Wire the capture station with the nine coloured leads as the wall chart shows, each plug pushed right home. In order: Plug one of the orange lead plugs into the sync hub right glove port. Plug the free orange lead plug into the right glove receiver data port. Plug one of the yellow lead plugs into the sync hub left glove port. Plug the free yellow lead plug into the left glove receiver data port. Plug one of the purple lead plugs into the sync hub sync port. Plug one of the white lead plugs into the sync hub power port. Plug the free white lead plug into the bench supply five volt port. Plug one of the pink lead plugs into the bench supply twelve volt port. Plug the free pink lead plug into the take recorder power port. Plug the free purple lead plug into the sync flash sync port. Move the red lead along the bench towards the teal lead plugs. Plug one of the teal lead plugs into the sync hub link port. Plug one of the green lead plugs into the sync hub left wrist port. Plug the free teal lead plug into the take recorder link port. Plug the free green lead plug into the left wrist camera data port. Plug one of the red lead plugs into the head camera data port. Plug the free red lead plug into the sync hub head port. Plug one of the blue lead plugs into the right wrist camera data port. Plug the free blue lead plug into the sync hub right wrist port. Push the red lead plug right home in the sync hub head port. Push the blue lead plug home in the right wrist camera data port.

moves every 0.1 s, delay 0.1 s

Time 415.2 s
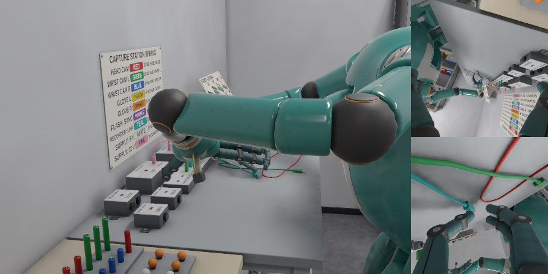C514 R536610590530567432595474515019t500484644i512519647m488519646e591558639 L496569462529567568405525517126t500601626i512398629m488398628e545532390

R493504496
R492503496t500490504
R493502496501500499500t500490503
R493494498
R493488502t500502499
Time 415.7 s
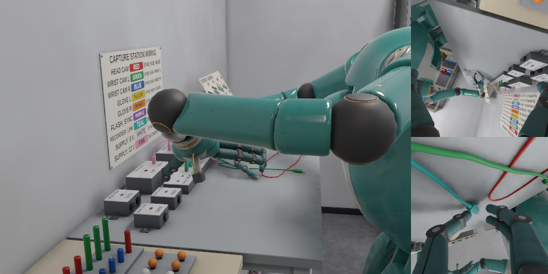C514 R532610588530567432595473516027t500475647i512519647m488519646e587558637 L496569462529567568405525516126t500601626i512398629m488398628e545532390

R493489505t500505498
R493492506
R495495504
hold
hold
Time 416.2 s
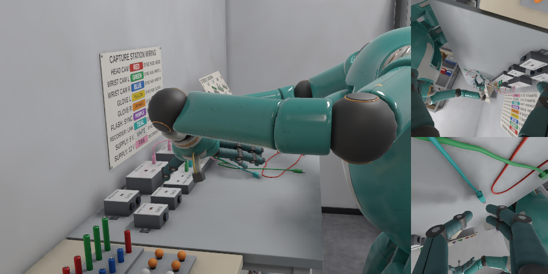C514 R529605590530567432595473516023t500479646i512519647m488519646e585556636 L496569462529567568405525517126t500601626i512398629m488398628e545532390

hold
hold
R503505499500500499500
R506509499500501498500t500504499i500497499m500498499
R508513499501502497500t500502500i500498500m500498500
R509515500501502497500t500504498i500497499m500497499
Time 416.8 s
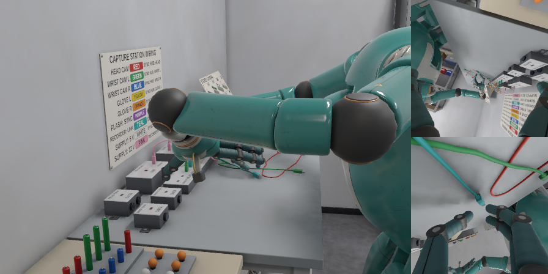C514 R531609589531567432594470514019t500481645i512518646m488518646e586557636 L496569462529567568405525517126t500601626i512398629m488398628e545532390

R506514500t500500501i500500501m500500501
R503512499t500499501
R501509499
R501507500
R502507500
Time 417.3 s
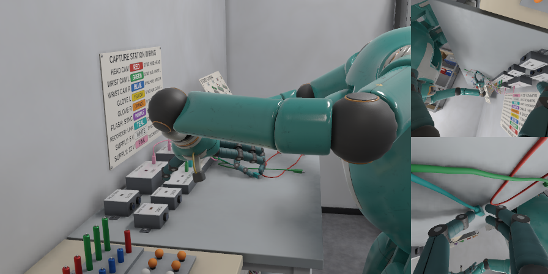C514 R533613589531567432594470513017t500484644i512518647m488518647e587559636 L496569462529567568405525516126t500601626i512398629m488398628e545532390

hold
Rt500495502
Rt500494502
Rt500500502i500495500m500495500
Rt500501502i500494500m500494500
Rt500502502i500494500m500494500
Rt500503501i500493499m500494499
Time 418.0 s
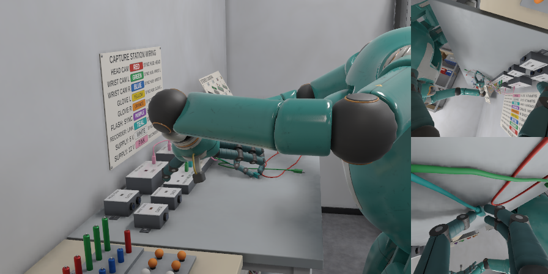C514 R533613589531566432594470513010t500487645i512515647m488514647e587559636 L496569462529567568405525516126t500601626i512398629m488398628e545532390

Rt500504501m500494500
Rt500502500i500496499m500495500
Rt500499500i500499499m500495500
Rt500506498i500494498m500495498
Rt500517492i500486494m500487494
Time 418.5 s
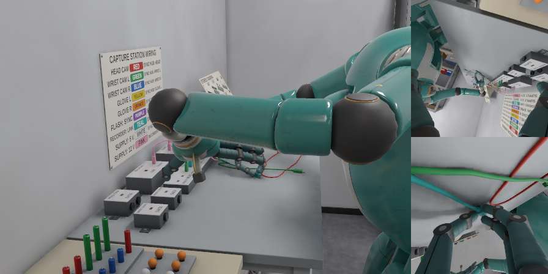C514 R533613589531566432594469513005t500489646i512513647m488510647e587559636 L496569462529567568405525517126t500601626i512398629m488398628e545532390

Rt500527484i500478490m500479489
Rt500529481i500474487m500476487
R501503500m500482491
R502498500t500524485i500474487m500487493
R502489501t500523486i500472486
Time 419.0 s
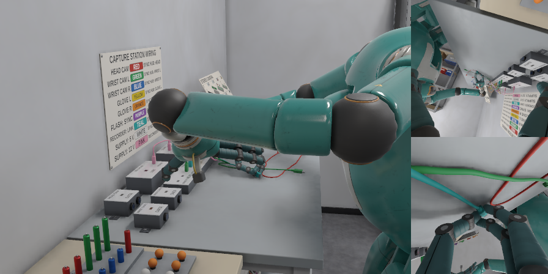C514 R533613589532566432594469513000t500495643i512514647m488499642e587559636 L496569462529567568405525516126t500601626i512398629m488398628e545532390

R501479501500500500500t500521488i500473487m500489495
R503470502499500499500t500515492i500478490m500494497
R506465503497499499500t500510495i500482492m500498499
R509459506496499499500t500508497i500484494m500499500
R511455507495500498500t500509496
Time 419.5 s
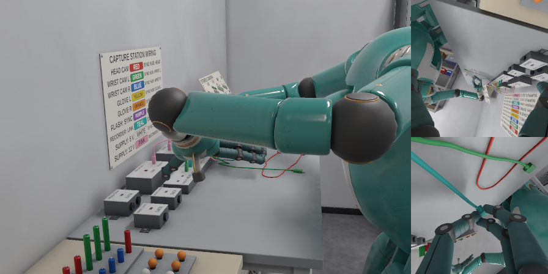C514 R536596591533564431594468515000t500493644i512514647m488500643e590552641 L496569462529567568404525517126t500601626i512398629m488398628e545532390

R512453508494500497500m500498499
R512453508494499497500t500513494i500482492m500496498
R512452508494499497500t500516491i500480490m500493496
R512452508494500497500t500518490i500477489m500491495
R512453507494500497500t500515492i500479490m500494497
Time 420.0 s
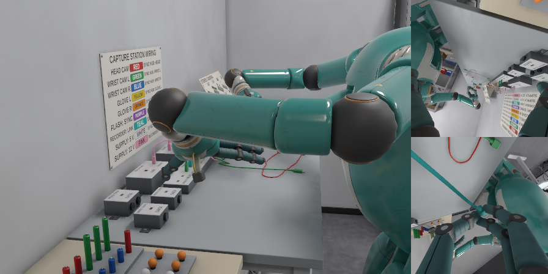C514 R542569595536555424592465518000t500494644i512513647m488499643e596541646 L496569462529567568405525517126t500601626i512398629m488398628e545532390

R513453507494499497500t500518490i500477489m500492496
R515454504495499497500t500517491i500478489m500493496
R518456499495500498500t500511495i500482492m500498499
R522459493495500498500t500509496i500484493m500499500
R525461489495500498500t500510495i500483492m500498499
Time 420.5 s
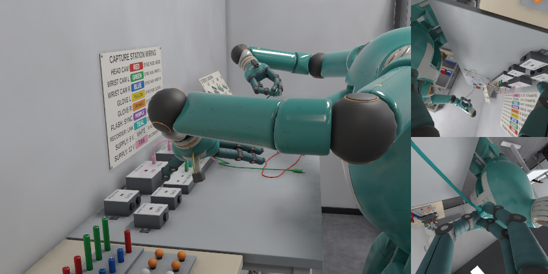C514 R552544596538546420590463522000t500493644i512513647m488500643e602531650 L496569462529567568405525517126t500601626i512398629m488398628e545532390

R526462486496500498500t500514493i500480491m500495497
R527463484496499498500t500517491i500478489m500493496
R526466485496499498500t500514493i500480491m500495497
R523470487497500498500t500516491i500478489m500493496
R516478490497500498500t500519489i500476488m500491495
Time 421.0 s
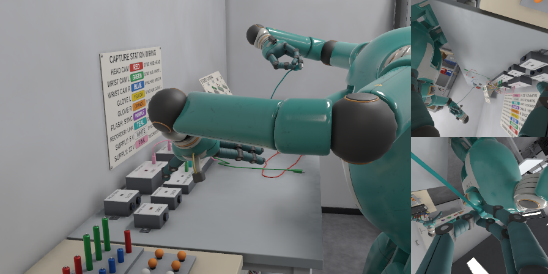C514 R566524589540539417589461525000t500493644i512513647m488499642e613520652 L496569462529567568405525517126t500601626i512398629m488398628e545532390

R510487494t500514493i500480491m500495498
R504494498t500509496i500483492m500499500
R501498500
Rt500509496m500499499
Ri500484493
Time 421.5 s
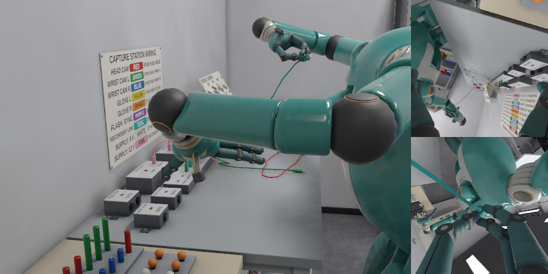C514 R569520587540537417588461525000t500493645i512513647m488500643e615518652 L496569462529567568405525517126t500601626i512398629m488398628e545532390

hold
hold
R499504495
R498508488
R496515478500501500500
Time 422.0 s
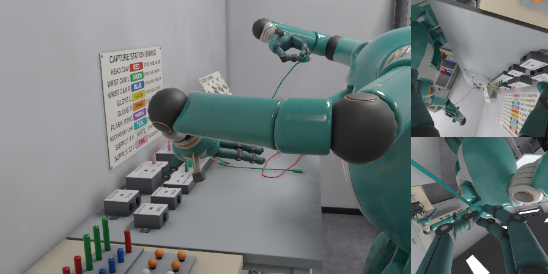C514 R569522584541537417588461525000t500493645i512513647m488500643e615519652 L496569462529567568405525516126t500601626i512398629m488398628e545532390

R495520470
R494525464500502500500t500511495i500482492m500497499
R493527461t500514493i500480491m500495498
R493529460500502500500t500517491i500478489m500493496
R493530460501502501500t500519489i500476487m500491495
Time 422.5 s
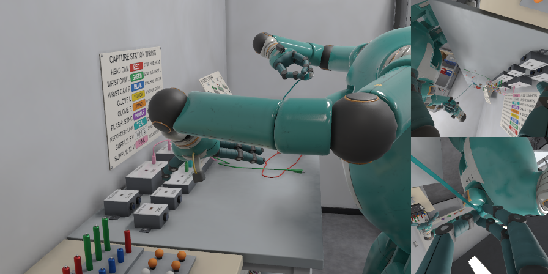C514 R566536565539537416589460523000t500493645i512513647m488499643e606529651 L496569462529567568405525516126t500601626i512398629m488398628e545532390

R492531462502503501500t500522487i500473486m500490494
R491533465503503501500t500524485i500471484m500488493
R490536468504503501500
R489537469504504502500
R488538470505504502500i500470484
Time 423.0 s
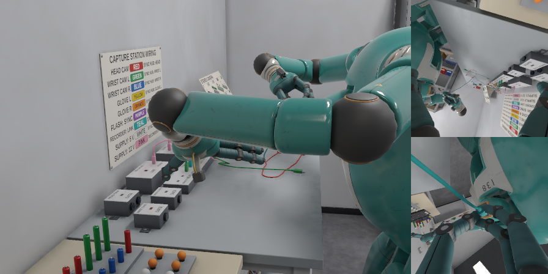C514 R561555545534543416591462517000t500494644i512513647m488497642e594540646 L496569462529568568405525517126t500601626i512398629m488398628e545532390

R489538470506503502500
R489538470505504502500
R488538471505504502500
R488537473506504502500
R487534475506504502500
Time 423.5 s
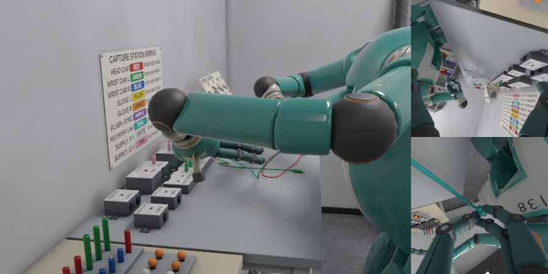C514 R556576528527552419593464508000t500494644i512513647m488497642e582550637 L496569462529568568405525516126t500601626i512398629m488398628e545532390

R486532479506504502500
R485531482506504502500
R484530484506505502500
R484529485506505501500
R484528485506504501500
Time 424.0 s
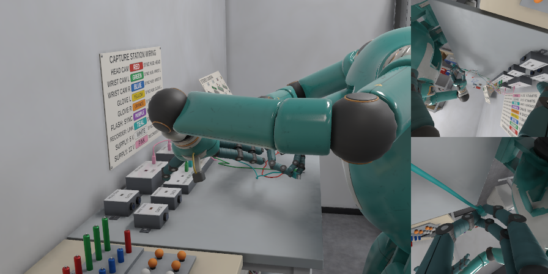C514 R547594518519561423594466497000t500494644i512513647m488497642e573557628 L496569462529567568405525516126t500601626i512398629m488398628e545532390

R486528485506504502500
R489525487504504501500
R492522490503503501500
R496518493t500521488i500471484m500491494
R499515494t500515492i500476487m500495497
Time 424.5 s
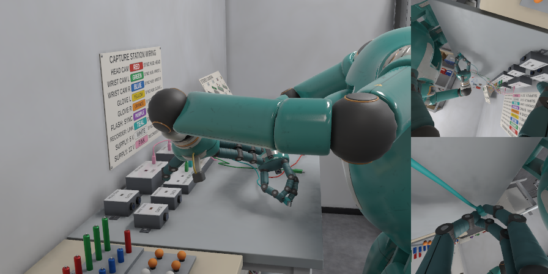C514 R542607511514567427594469490000t500494644i512513647m488497642e569562620 L496569462529567568405525517126t500601626i512398629m488398628e545532390

R500513495t500509496i500480491m500499500
R501511496t500508497i500482491m500500501
R501508497i500482492
R500505498m500499499
hold
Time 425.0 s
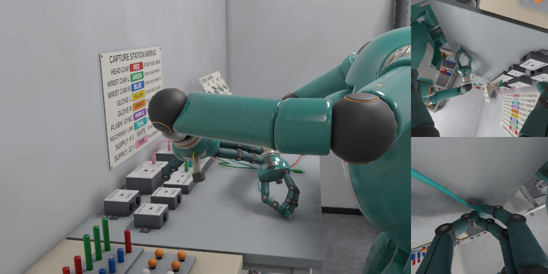C514 R543612509514567427594469490000t500492645i512512647m488498643e569565618 L496569462529567568405525516126t500601626i512398629m488398628e545532390

hold
hold
Rt500505498i500491497
Rt500499500i500499500m500500501
Rt500498500i500501500m500502500
Rt500497500i500502499m500503500
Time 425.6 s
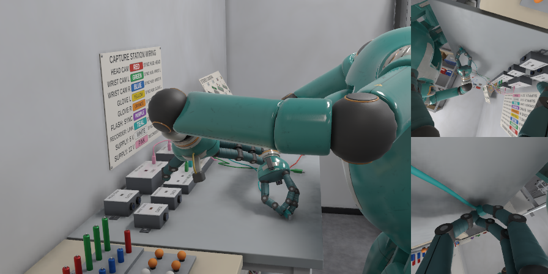C514 R543612509514567427594469490000t500490646i512514647m488498643e569565618 L496569462529567568405525516126t500601626i512398629m488398628e545532390

Rt500497500i500503499m500505500
Rt500492500i500508500m500512502
Rt500490500i500510500m500516503
Ri500505500m500515503
Ri500500499m500510502
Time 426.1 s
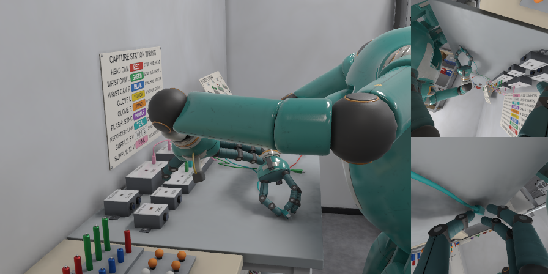C514 R542612509514567427594469490022t500480646i512523647m488514645e569565618 L496569462529567568405525516126t500601626i512398629m488398628e545532390

Ri500498500m500506501
Rm500503501
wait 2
Rm500501500
R500498501
R500495501500499501500
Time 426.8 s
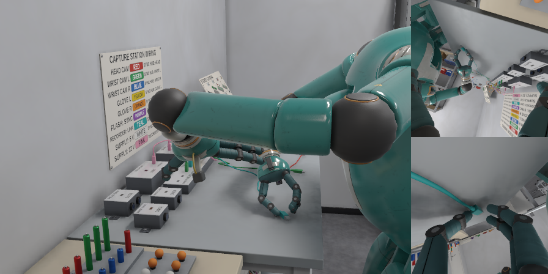C514 R543612509514567427594469490025t500478646i512521647m488520647e569564618 L496569462529567568405525516126t500601626i512398629m488398628e545532390

R500490502
R500486503500499502500
R500485504500498503500
R500488503
R500493501500499501500
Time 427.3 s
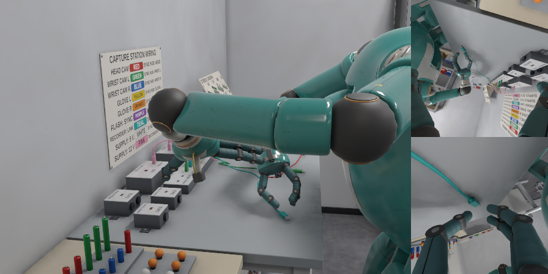C514 R542606511513567427596472492025t500478646i512521647m488521646e568561620 L496569462529567568405525517126t500601626i512398629m488398628e545532390

hold
R500499500
hold
hold
R499505499499498500500t500503499i500498499m500498499
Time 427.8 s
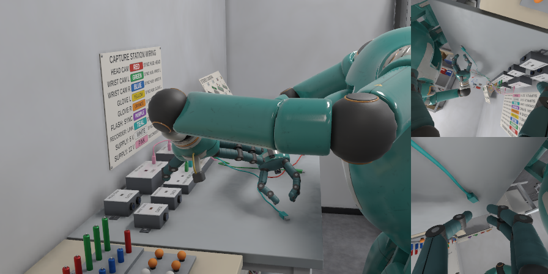C514 R542605511513567427596473492025t500478646i512521647m488521646e568560620 L496569462529567568405525516126t500601626i512398629m488398628e545532390

R498510498499497500500t500508498i500494499m500495499
R497514497500496500500t500503499i500498500m500498500
R497516497500496499500t500507498i500494499m500494499
R499514498t500497501i500502501m500501501
R500511499500499500500m500502501
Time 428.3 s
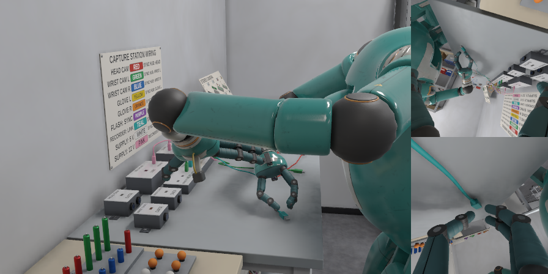C514 R541612509518566427596472499014t500485644i512516646m488516646e568564616 L496569462529567568405525516126t500601626i512398629m488398628e545532390

R500508500t500495502
R501506500
Rt500497501
Rt500496501
Rt500495502
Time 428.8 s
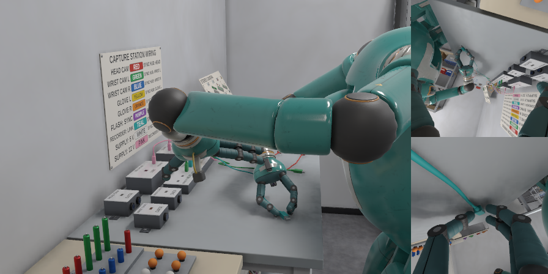C514 R541613509518566427596473499019t500483644i512519647m488519647e568565616 L496569462529567568405525516126t500601626i512398629m488398628e545532390

Rt500494502
Rt500500502i500495500m500496500
Rt500502501m500495500
Rt500503501i500494500m500495500
R502505500t500503501i500494500m500495500
Rt500503501i500494500m500495500
